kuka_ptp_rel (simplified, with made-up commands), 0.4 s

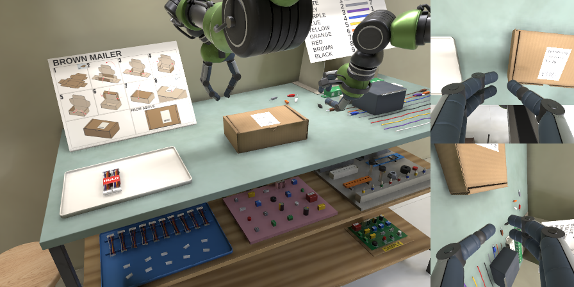R joints -31 -18 104 -10 -73 38, 448 -101 136, 83 -7 -56, 56 -5 83, 18, tips 0 -19 145, 12 17 147, -12 17 146. L joints 4 11 86 40 -101 87, 530 184 171, 0 0 -100, -9 -100 0, 13, tips 0 16 146, 12 -15 147, -12 -15 146. Torso joints 809. Base. Camera -229 453 443, 84 -27 -47, -34 -94 -8

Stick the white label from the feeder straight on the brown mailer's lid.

R: PTP_REL {A1 0.04, A2 -3.85, A3 4.69, A4 0.07, A5 -0.84, A6 -0.20}
R: GRIP(50.2)
R: SET_thumb({thumb_x 0.0, thumb_y -11.1, thumb_z 0.0})
R: SET_index({index_x 0.0, index_y 10.2, index_z 0.1})
R: SET_middle({middle_x 0.0, middle_y 10.2, middle_z 0.0})
L: PTP_REL {A1 2.08, A2 -2.46, A3 5.06, A4 0.34, A5 -3.33, A6 0.15}
L: GRIP(49.2)
L: SET_thumb({thumb_x 0.0, thumb_y 13.1, thumb_z 0.0})
L: SET_index({index_x 0.0, index_y -12.9, index_z 0.0})
L: SET_middle({middle_x 0.0, middle_y -13.0, middle_z 0.0})
